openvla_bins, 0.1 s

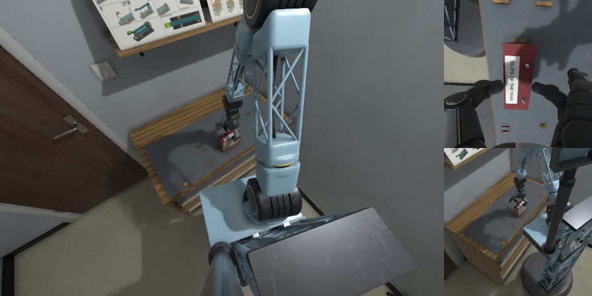R 50 -92 975, 0 50 86, -57 -71 41, 53, tips 0 -39 162, 30 104 172, 0 37 164, -30 100 174. Base. Camera 1736, 0 -50 -86

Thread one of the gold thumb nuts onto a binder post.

128 128 128 128 128 128 92 128 128 128 128 130 126 128 128 128 128 131 125 128 128 128
